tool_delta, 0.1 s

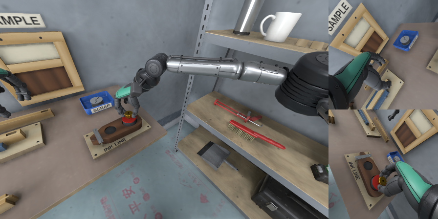R -112 314 340, 0 100 -1, -96 1 27, 23, tips 15 28 124, 24 65 125, 6 66 125, -10 40 61, -21 40 55. L -402 235 270, 0 100 0, 23 0 -97, 60, tips 15 -9 124, 23 -84 126, 6 -84 125, -10 -40 66, -21 -39 59. Base. Camera 393, 5 64 77, 100 -7 0

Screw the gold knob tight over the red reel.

R501499500500500545485t503516495i498489497m500491497r500500497l500500499 L500500500500500500501t500500500i500500500m500500500r500500499l500500499 B500500500
